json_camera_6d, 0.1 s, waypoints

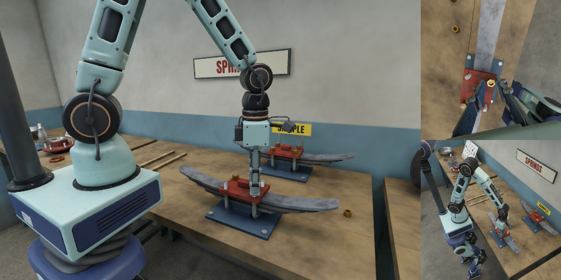R 120 121 606, 5 96 29, -12 29 -95, 30. Base. Camera 431, -6 -96 -29
{"arm": {"position": [0.120, 0.121, 0.606], "rotation": [0.992, -0.012, -0.127, -0.118, 0.294, -0.948], "gripper": 0.030}, "base": [0.000, 0.000, 0.000]}

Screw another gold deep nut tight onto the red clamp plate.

{"arm": {"position": [0.120, 0.122, 0.606], "rotation": [0.991, -0.010, -0.131, -0.122, 0.295, -0.948], "gripper": 0.000}, "base": [0.000, -0.001, 0.000]}
